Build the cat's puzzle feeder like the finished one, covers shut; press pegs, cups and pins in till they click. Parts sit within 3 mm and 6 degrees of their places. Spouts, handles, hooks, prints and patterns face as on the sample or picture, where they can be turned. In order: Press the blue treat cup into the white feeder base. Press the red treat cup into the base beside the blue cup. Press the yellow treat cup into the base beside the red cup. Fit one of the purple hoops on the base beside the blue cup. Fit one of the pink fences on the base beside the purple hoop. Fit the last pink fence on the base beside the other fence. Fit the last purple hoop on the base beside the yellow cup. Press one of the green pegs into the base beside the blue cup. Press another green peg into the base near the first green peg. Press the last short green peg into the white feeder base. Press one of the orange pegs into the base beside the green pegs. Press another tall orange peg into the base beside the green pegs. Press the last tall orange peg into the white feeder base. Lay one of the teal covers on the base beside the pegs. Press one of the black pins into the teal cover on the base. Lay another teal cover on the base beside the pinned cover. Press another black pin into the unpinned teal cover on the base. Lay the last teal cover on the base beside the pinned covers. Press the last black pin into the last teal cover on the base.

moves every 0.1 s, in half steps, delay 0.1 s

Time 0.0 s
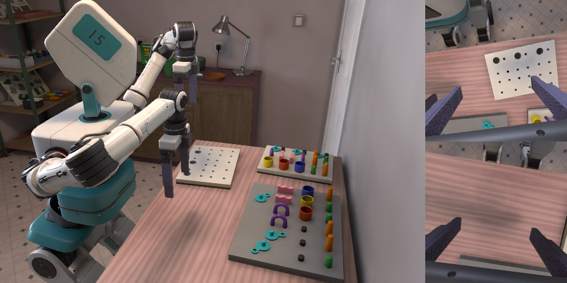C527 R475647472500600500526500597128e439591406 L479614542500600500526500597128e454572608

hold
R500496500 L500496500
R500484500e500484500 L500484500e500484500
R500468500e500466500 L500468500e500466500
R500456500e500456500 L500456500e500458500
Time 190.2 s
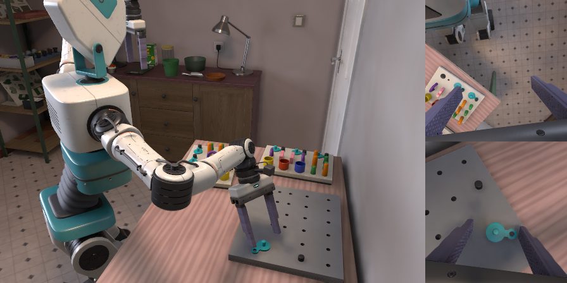C527 R539676441526589463418500443084e480605405 L426588598500600500444500583128e360547622

R499508502500500500460
R499516502500500500460
R500522500
R500524500500500500460
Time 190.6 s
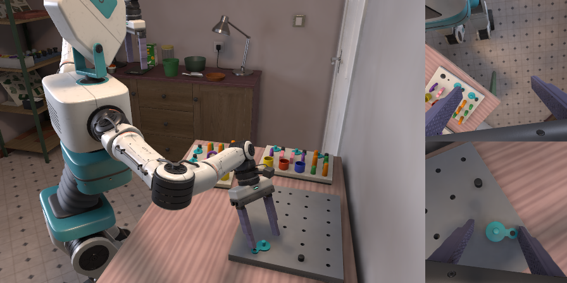C527 R539679442526589463418500443059e480604406 L426588598500600500444500583128e360547622

R500516500500500500471
hold
hold
R500502500500500500460
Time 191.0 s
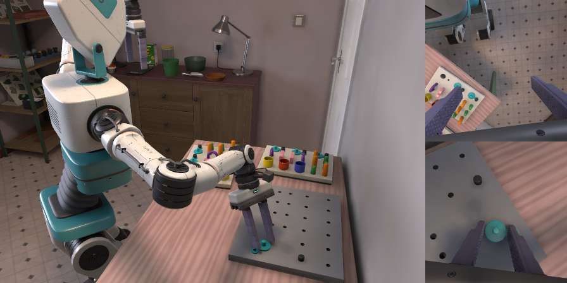C527 R539680442526589463418500443030e481604406 L426588598500600500444500583128e360547622

R500502500500500500470
R500504500
hold
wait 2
R500482500
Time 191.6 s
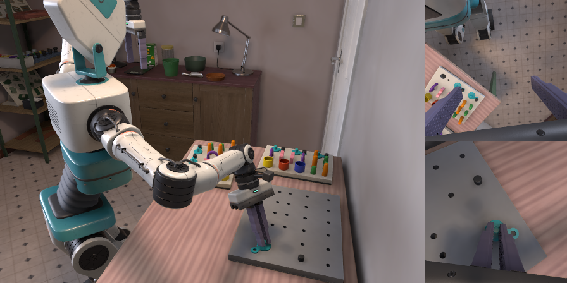C527 R539680442526589462418500443010e481604406 L426588598500600500444500583128e360547622

R499458502
R499430508
R501414520500494500500
R501434546500464500500
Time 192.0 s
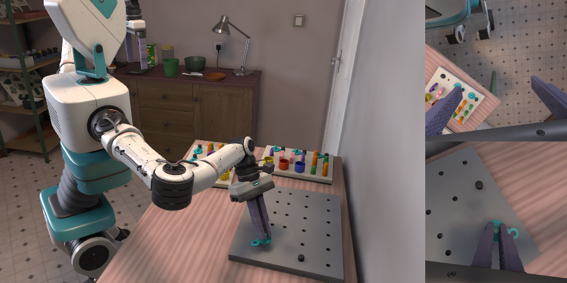C527 R539671443526589463418501443010e480604405 L426588598500600500444500583128e360547622

R501464572498434499500
R501486591498418499500
R499498601500416500500
R494502604502416501500
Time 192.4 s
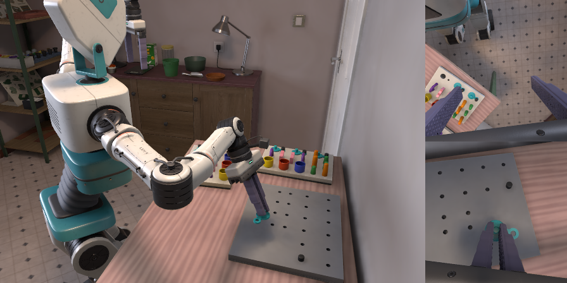C527 R539662460541589479456500410010e480603405 L426588598500600500444500583128e360547622

R488500603502416501500
R483500599502416501500
R478500595500414500500
R472500590502414501500
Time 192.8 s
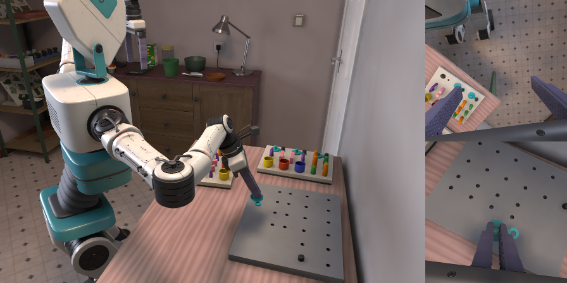C527 R536662482545589508519500402010e481603406 L426588598500600500444500583128e360547622

R466500588502416501500
R461500584502416501500
R456500581500416500500
R451500577500416500500
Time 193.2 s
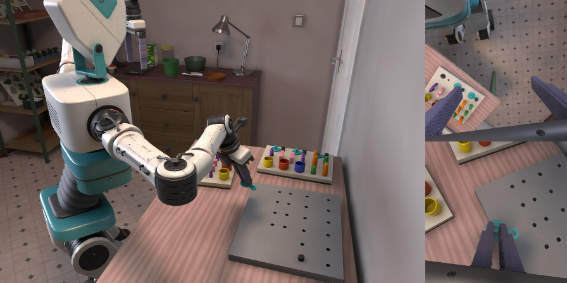C527 R528662501530589534574500433010e484602408 L426588598500600500444500583128e360547622

R445500575500416500500e531478530
R441500571500414500500e537470537
R436500567501414498500
R432500561500416500500
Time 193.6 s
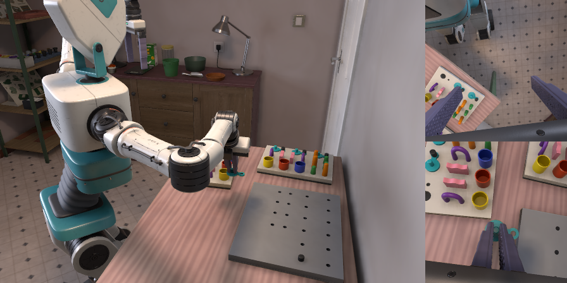C527 R516662518504589545600500491010e493596417 L426588598500600500444500583128e360547622

R429500557500416500500
R422500554502416501500
R415500554500416500500
R410500550500416500500e545484596
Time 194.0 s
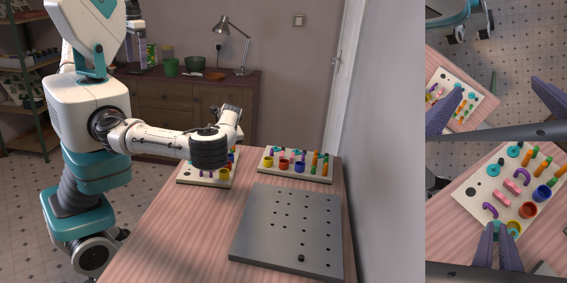C527 R499662530476589538585500553010e503592434 L426588598500600500444500583128e360547622

R410502545500416500500e539486605
R418508538502416501500e531494608
R429522531502422501500e523504607
R452552523500452500500
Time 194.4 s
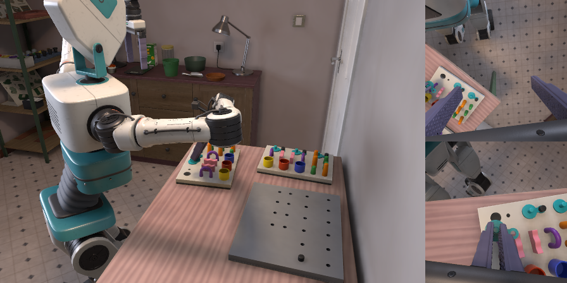C527 R482662539459589519543500590010e510590452 L426588598500600500444500583128e360547622

R475574514501484498500
R491568505
R497548501
R502524501500500500500
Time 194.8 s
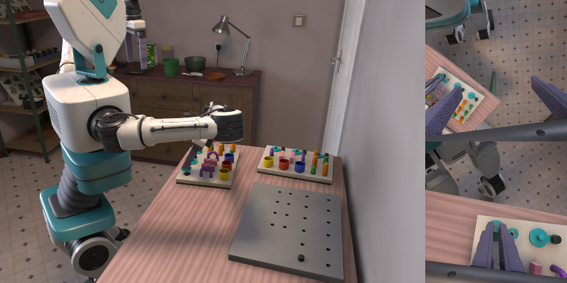C527 R475676542456589510522500598010e512596463 L426588598500600500444500583128e360547622

hold
hold
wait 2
R500500500500498500500
R502502501500496500500
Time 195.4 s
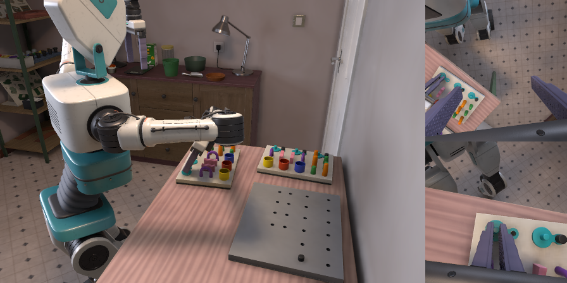C527 R475679543456589510522500598010e512598464 L426588598500600500444500583128e360547622

R502504501500496500500
R500504500500496500500
R500506500500496500500
R502506501500496500500
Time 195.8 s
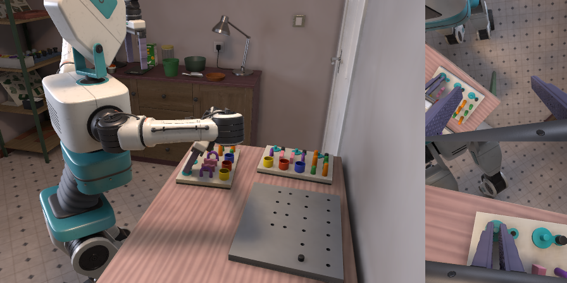C527 R475679543456589509519500598010e512598465 L426588598500600500444500583128e360547622

R502504501
R500502500
hold
hold
R500500500500500500513
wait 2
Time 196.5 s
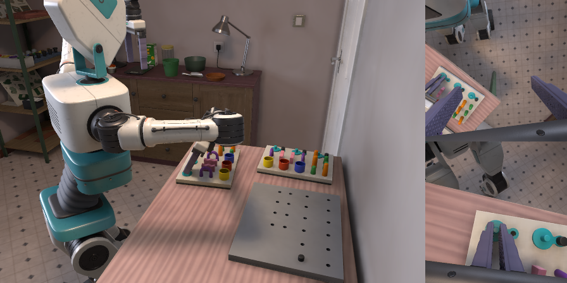C527 R476680543456589508517500598010e512599466 L426588598500600500444500583128e360547622

hold
hold
hold
R500490500
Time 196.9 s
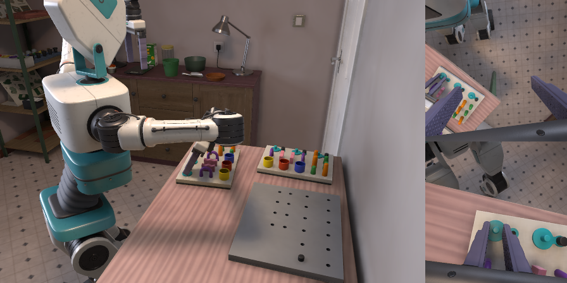C527 R476680543456589508517500598023e512599466 L426588598500600500444500583128e360547622

R500470500
R505444493
R511422483500504500500e494460467
R525430465500512500500
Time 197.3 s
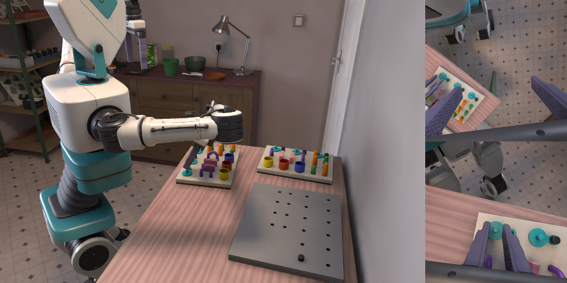C527 R477669541456589509519500598023e511593462 L426588598500600500444500583128e360547622

R546460441498524499500
R560488423498532499513
R565500416499532497500
R565504414499532497500e460510397
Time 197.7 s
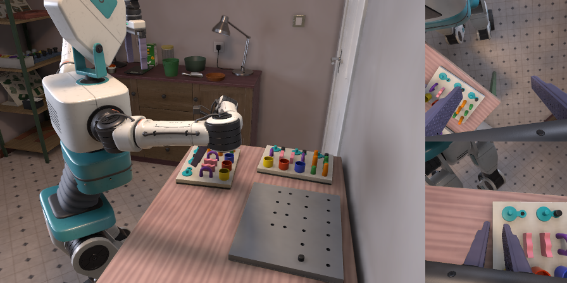C527 R487664528459590517537499593023e508592446 L426588598500600500444500583128e360547622

R565504416499532497500
R567504415496532498500
R567506415496532498500
R567504415497532497500
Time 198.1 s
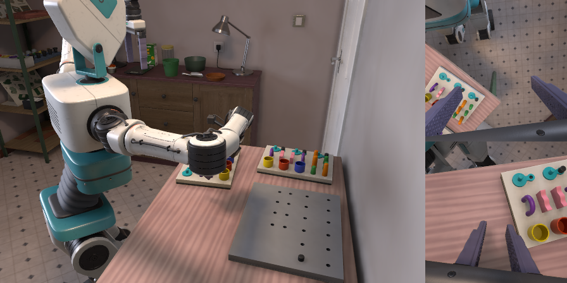C527 R504665507467591526561499579036e496597421 L426588598500600500444500583128e360547622

R567504415496532498500
R568504413496534498500
R568504413497534497500
R568504413497532497500
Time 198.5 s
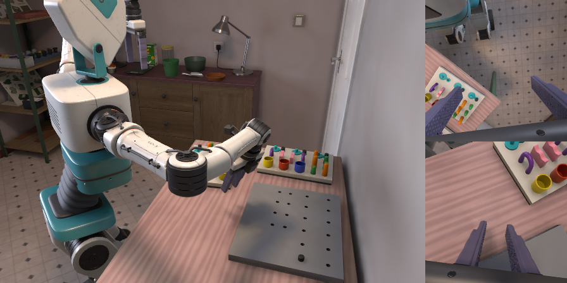C527 R517665490474591532577500563036e488601412 L426588598500600500444500583128e360547622

R567504415496532498500
R567504415496532498500
R568504413496532498500
R569504411496534498500
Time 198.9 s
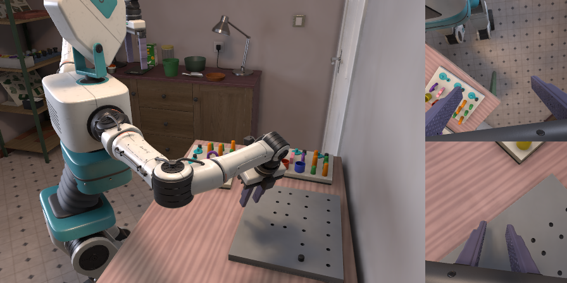C527 R532666471484592536591500542036e480603406 L426588598500600500444500583128e360547622

R568504413496534498500
R568504413496534498500
R568504413496532498500
R568504413496532498500
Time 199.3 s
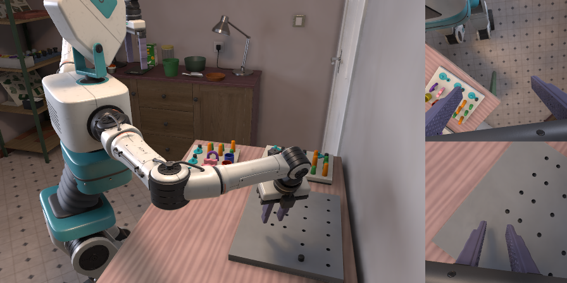C527 R547667451493593537598500517036e479603404 L426588598500600500444500583128e360547622

R570504414496534498500
R560504427496530500500
R544502447496520498500
R526502468496512498500
